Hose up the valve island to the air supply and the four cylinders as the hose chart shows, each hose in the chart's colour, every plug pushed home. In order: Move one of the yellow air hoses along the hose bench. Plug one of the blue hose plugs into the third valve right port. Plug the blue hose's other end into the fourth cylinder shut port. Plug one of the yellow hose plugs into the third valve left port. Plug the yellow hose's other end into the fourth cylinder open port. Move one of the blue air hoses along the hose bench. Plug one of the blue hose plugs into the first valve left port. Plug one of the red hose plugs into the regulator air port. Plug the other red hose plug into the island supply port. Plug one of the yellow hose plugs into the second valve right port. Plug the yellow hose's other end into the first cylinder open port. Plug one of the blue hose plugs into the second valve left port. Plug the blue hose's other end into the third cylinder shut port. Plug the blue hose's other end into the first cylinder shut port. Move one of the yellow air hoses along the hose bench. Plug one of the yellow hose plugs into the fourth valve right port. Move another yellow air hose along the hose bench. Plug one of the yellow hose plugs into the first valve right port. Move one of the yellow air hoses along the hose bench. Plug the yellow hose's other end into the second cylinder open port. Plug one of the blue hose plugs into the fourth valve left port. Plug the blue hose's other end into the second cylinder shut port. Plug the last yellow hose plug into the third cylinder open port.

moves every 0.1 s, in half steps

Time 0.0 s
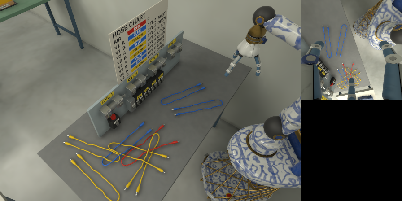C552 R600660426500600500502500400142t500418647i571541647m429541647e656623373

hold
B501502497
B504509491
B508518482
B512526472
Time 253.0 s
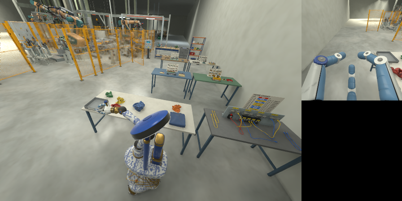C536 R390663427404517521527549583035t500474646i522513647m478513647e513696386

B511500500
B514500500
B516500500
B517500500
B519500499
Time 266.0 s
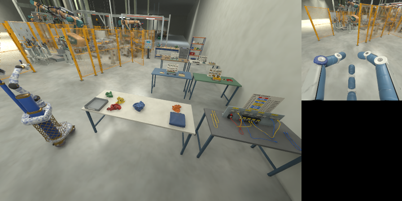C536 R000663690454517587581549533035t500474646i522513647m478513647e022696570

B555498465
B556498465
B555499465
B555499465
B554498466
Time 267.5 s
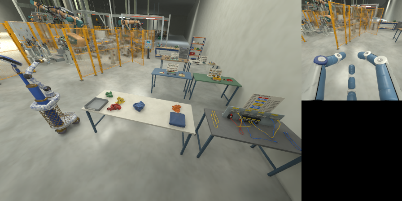C536 R000663785490517598587549500035t500474646i522513647m478513647e000696656

B545499472
B544499472
B543499472
B542499473
B541499474
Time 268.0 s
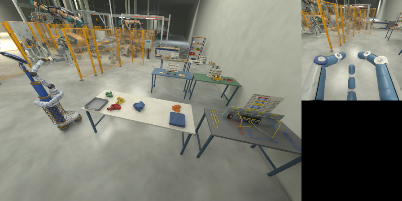C536 R002663810501517598587549491035t500474646i522513647m478513647e000696681

B539499476
B539499476
B536499477
B535499477
B534499478
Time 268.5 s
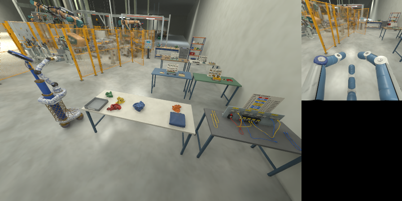C536 R014663830510517598586549483035t500474646i522513647m478513647e000696703

B532500480
B531500481
B529499482
B527499482
B526500483
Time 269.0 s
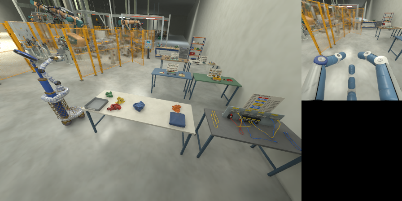C536 R024663845517517597584549477035t500474646i522513647m478513647e000696721

B524500485
B522500486
B521500487
B519500488
B517499489
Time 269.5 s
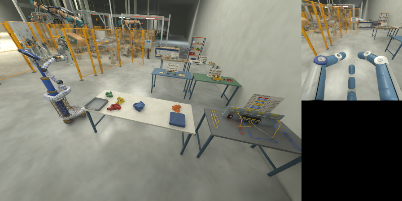C536 R031663855522517596583549473035t500474646i522513647m478513647e000696734

B516499490
B514500491
B512500493
B510500494
B508500495
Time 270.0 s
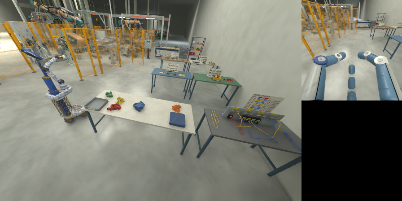C536 R037663862525517595582549470035t500474646i522513647m478513647e000696741

B506500496
B504500497
hold
B501500499
B502500499
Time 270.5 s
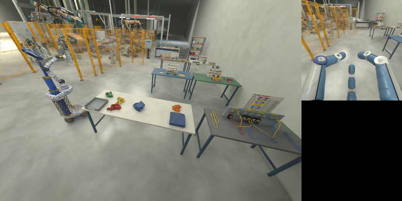C536 R039663864526517595581549469035t500474646i522513647m478513647e000696743

B503500498
B505500497
B507500496
B509500495
B510500493
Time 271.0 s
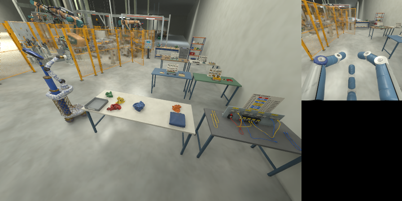C536 R041663866527517595581549468035t500474646i522513647m478513647e000696747

B512500492
B514500491
B516500490
B518500489
B520500488
